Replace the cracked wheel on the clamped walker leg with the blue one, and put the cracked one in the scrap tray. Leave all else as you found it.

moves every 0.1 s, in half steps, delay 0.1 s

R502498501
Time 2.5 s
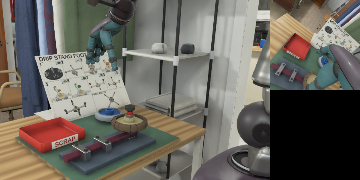C515 R480532448500600500432500573096t515488623i521606624m504606625r487607622l472604602e587474409

hold
R502500501
Re500494500
Re500488500
Re500482500
Re500480500
Re497478501
Re497474501
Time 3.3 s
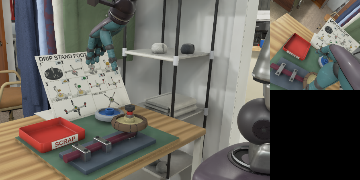C515 R480533448500600500432500573096t515488623i521606624m504606625r487607622l472604602e586471409

R504500502e497470501
Re495466502
Re495464502
Re492460503
Re492458503
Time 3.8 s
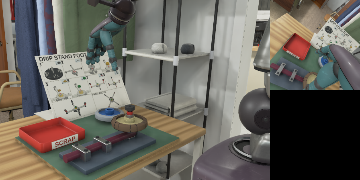C515 R480533448500600500432500573096t515488623i521606624m504606625r487607622l472604602e585464409

R503500499e490454504
Re488452504
Re487450505
Re484450507
Re482450508
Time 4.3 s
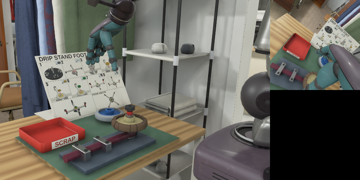C515 R480533448500600500432500573096t515488623i521606624m504606625r487607622l472604602e583454410

Re482450508
Re480450507
Re477450508
Re477450508
Re475452509
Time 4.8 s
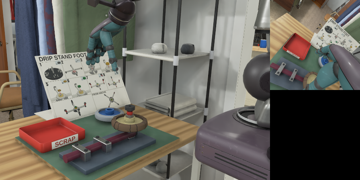C515 R480533448500600500432500573096t515488623i521606624m504606625r487607622l472604602e579443412

Re475452509
Re472452510
Re470452509
Re470454509
Re468456509
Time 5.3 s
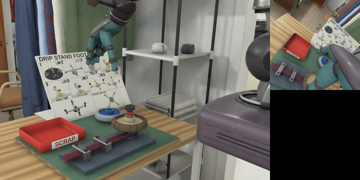C515 R480533448500600500432500573096t515488623i521606624m504606625r487607622l472604602e573432414

Re468456509
Re467456508
Re465458507
Re463460506
Re462460504
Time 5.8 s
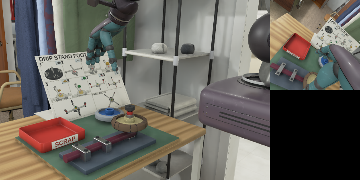C515 R480533448500600500432500573096t515488623i521606624m504606625r487607622l472604602e565422416

Re461462501
Re459462500
Re461468499
R504496502e468472498
Re473478498
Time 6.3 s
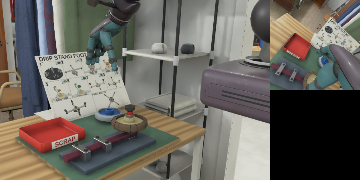C515 R480533448500600500432500573096t515488623i521606624m504606625r487607622l472604602e556413416

Re477482497
Re480486496
hold
Re487490499
hold
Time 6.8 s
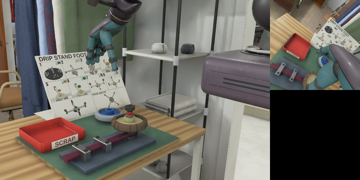C515 R480533448500600500432500573096t515488623i521606624m504606625r487607622l472604602e551410416

hold
hold
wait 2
Ri501500500r500495501
Rm501500500r500472499l501485506
Ri502500500m502500500r501440477l505454502
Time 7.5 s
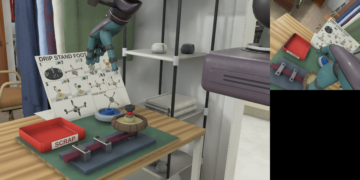C515 R480533448500600500432500573096t515488623i521606624m504606625r487606622l472604602e550409416

Rr502442452l507437477
Rr505467448l506454454
Rr502493468l504483460
Rl501499481
Rr500500497l500501494
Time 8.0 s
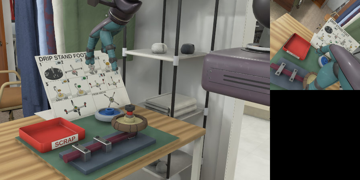C515 R480533448500600500432500573096t515488623i523606624m506606625r490540569l478538567e550409416

R507500503500516500500t500509501i500488501m500491500l501500496
R514504514500552500500t500512501i500485501m500488500
R522508526500590500500t500513501i501488500m500488500
R528512533500616500500t500505500m500495500
R531512534500628500500t500504500m500495500
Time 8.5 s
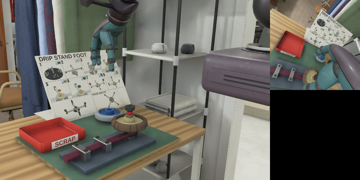C515 R481533451500600500454500589079t515499624i523591625m506595625r490540566l479539560e547410415

R532512537500632500500t500508501i500496501r500500499l500500499
R532512537500632500500t500502500i500499500m500498500r500501500
R532514537501632498500m501499500
R531514536501632498500i500502500e431550541
R530514538500632500500t500499500m500499500
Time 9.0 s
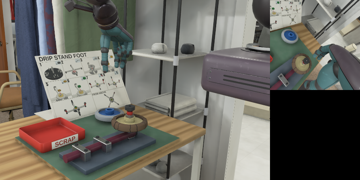C515 R487536459499600500551500586070t515505625i524589625m506591625r490540566l479539559e532418417

R532514539500632500500
R532516539498632499500
R532520539498632499500
R532526539500632500500
R532538537500630500500e468556547
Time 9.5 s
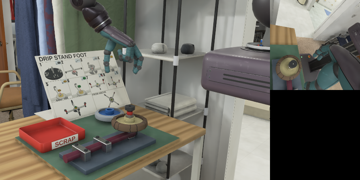C515 R494540467500600500600500499071t515503625i524590626m506590625r490541566l479539559e521430430

R531556536500624500500e453570526
R527572530499610502500e436586502
R517582522501576503500e443586503
R510576513501542503500e457572504
R504550506e477544508
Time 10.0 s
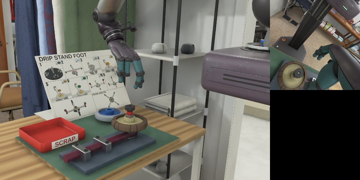C515 R499554475501600500562499421071t515503625i524590626m506590625r490541566l479539559e511445436

Re491518505
hold
R504498500
R504498500500500500500
R504502500t500504500i500496500m500495500
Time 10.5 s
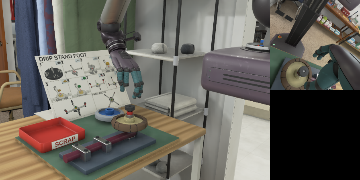C515 R500560475500600500556500417071t515503625i524590626m506590625r490541566l479539559e508451436

R507514503
R509528506499500502500t500504500m500495500
R509538506t500504500i500496500m500495500
R506544502t500504500i500496500m500495500
R503544499t500504500i500496500m500495500
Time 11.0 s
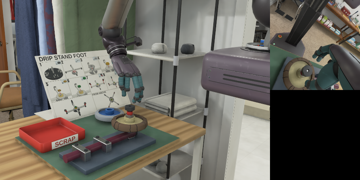C515 R500565476500600500556500417060t515509625i524585626m506583625r490541566l479539559e507453438

R503540499t500504500i500496500m500495500
R503530499t500504500i500495500m500495500
R504520500t500504500i500495500m500495500
Rt500504500i500495500m500495500
R504504502t500504500i500494500m500495500
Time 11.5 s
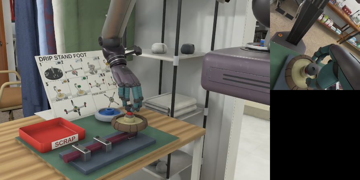C515 R501573476500600500556500417047t515515625i524578626m506575625r490541566l479539559e505459440

R502500501t500504500i500494500m500495500
Rt500505500i500494500m500495500
Rt500505500i500494500m500495500
Rt500505500i500494500m501500500
R503498499500496500500t500505500i500494500
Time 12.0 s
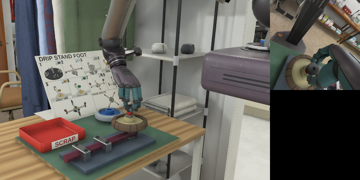C515 R500573476500600500556500417032t515521625i524568626m506569626r490541566l479539559e505459440

R502498501500488500500t500505500i500499500
R502498501500476500500t500507498i499495498m499494498r500500499
R502500501500464500500t501516496i498490497m499490497r500500497l500501498
R503500499500450500500t501523492i498485495m499486495l501500497
R503498499500440500500t500523493m500488496r500500497l501500497
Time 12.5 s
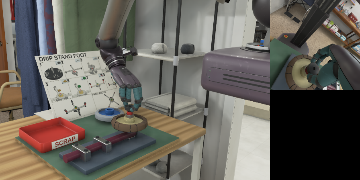C515 R500573476500600500569500427028t517524624i524567626m506568625r490541564l479539558e504460438

R503498499500430500500t498523493i498485496r500500497l501500498
R504498502500424500500t495524493r500500497l500500498
R502498501500416500500t492523493r500500497l500500498
R502498501500422500500
R502498501500446500500t490523493r500500497l500501498
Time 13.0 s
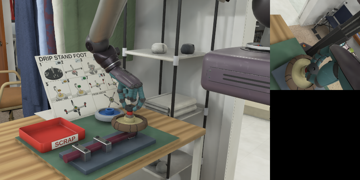C515 R501573476500600499597500476026t522525624i524566626m505566625r490540560l479539554e502458429

hold
hold
Ri498488496m500488496r499501498l500501498
hold
R503498493500494500500t498521494i498489497m500489496l500501499
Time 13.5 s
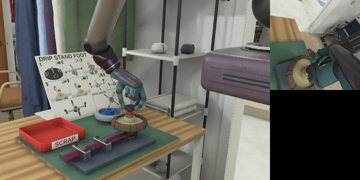C515 R500573477500600499600500493027t515525624i524565625m506568625r490541557l478541552e502457424

R503498493500468500500t498520494i498490497r500502499
R502498494500438500500t498519494i498491497m500490496
R504498495500408500500t497518495m500491497
R504498495500386500500t497517495
R505498493500374500500
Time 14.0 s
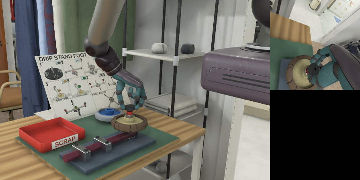C515 R500573477500600500594500534027t514524624i524565625m506568625r490543556l478541551e502454417

R507498494500372500500
R507498494500372500500t498517496i499492498
R508498497500372500500
R508498497500370500500
R510498497500370500500
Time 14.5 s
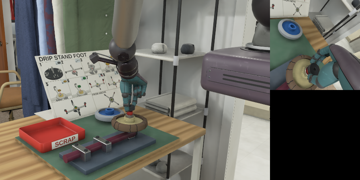C515 R500573477500600500521500598027t514524624i525565625m506568625r490543556l478541551e505449400

R510498497500372500500t498517496e473590444
R509498499500372500500e465610475
R511498500500372500500e461608516
R510498502499372502500e463600565
R509498504499372502500e468588589
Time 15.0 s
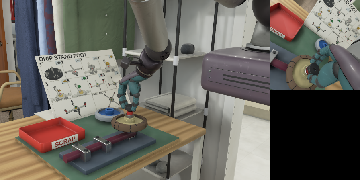C515 R500573476501600500428501569027t514524624i525565625m506568625r490543556l478541551e500467392

R509498504499372502500e477578603
R509498506499372502500e485572600
R507498505499370502500e493568592
R506498507497370501500
R506498507497372501500
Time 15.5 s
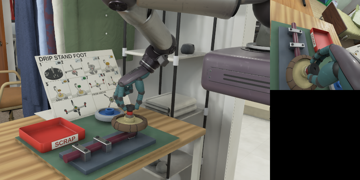C515 R500573475500600501403501475027t514524624i525565625m506568625r490543556l478541551e495484411

R504498506497372501500
R502498505499372502500
R502498505500370500500
R500498504500370500500
R500498504500370500500
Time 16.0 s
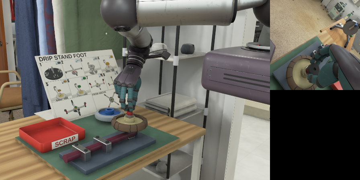C515 R501573476500600500469500405027t514524624i525565625m506568625r490543556l478541551e495496420

R498498504500370500500
R499498502500370500500e493422486
R497498501500370500500
R496496500499368502500t500517496i498493498m501492498
R498498499500368500500
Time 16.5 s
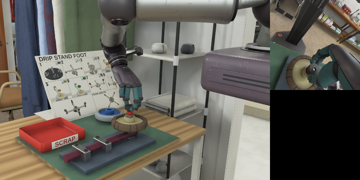C515 R501573477500600500564500423027t514524625i525564625m506568625r490543556l478541551e495492416

R499498497500368500500
R499498497501368498500
R499498497501370498500
R500498496500370500500
R502498496500370500500
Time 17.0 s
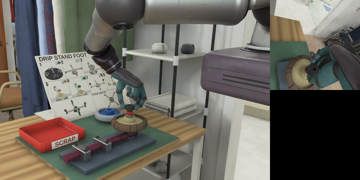C515 R501573477500600499599500514028t516523625i525565626m507567626r490543556l478541551e496493392

R502498496500370500500
R503498497502370501500e528402442
R504500495502374501500
R506500496502388501500
R508500497502402501500
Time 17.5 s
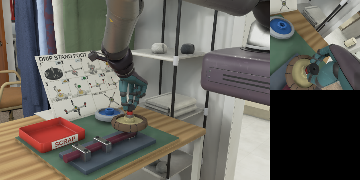C515 R500573477500600499542501591028t516524625i525566626m507568626r490543556l478541551e503478375

R510500497502420501500t497516495i497490497
R507498499502450501500
hold
hold
hold
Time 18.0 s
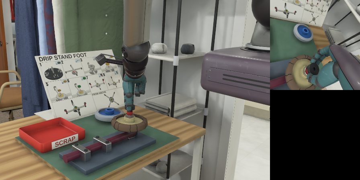C515 R500573476501600500497500600028t516524624i524566626m507568626r490543556l478541551e505451395

R509498499499500502500
hold
hold
hold
R509500499500514500500t497510498i499493498m500494498
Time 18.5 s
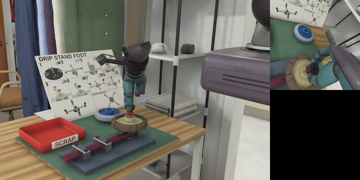C515 R500573476500600500496500600028t516524624i524566626m507568626r490543556l478541551e505450397

R511500500500530500500t499502500i500498500m500499500e488566419
R509500499500558500500t500499500i500502500m500502500
R508498501499584502500t500497500i499503500m500503500
R502498501501606503500t500494499i499508499m500507499r500500501l500500501
R499496502502620501500t499492500i499509499m499507500r500498504l500500503
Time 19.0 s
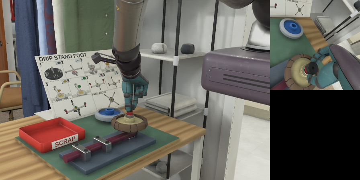C515 R501573476500600499534501594034t516522624i524570626m507571626r490543556l478541551e503468379

R502498501501628498500t499496500i500506500m499505500r500499503l500499503
R504498502501634498500i500502500m499501500r500498506l501498505
R504498502500634500500t500501500i500499500l500499503
R503498503500634500500t500501500r500500504l500500503
R504500502497634501500r500500502l500500502e474490638
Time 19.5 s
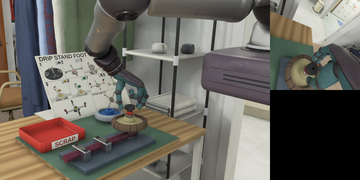C515 R500573476500600501598500522045t515517624i524577625m506577626r490540563l478540556e498488385

R504500502497634501500r500500502
R502498501499634502500r500500502
R502498501499634502500r500500502l501500501
R502498501499634502500
R501498503498634504500
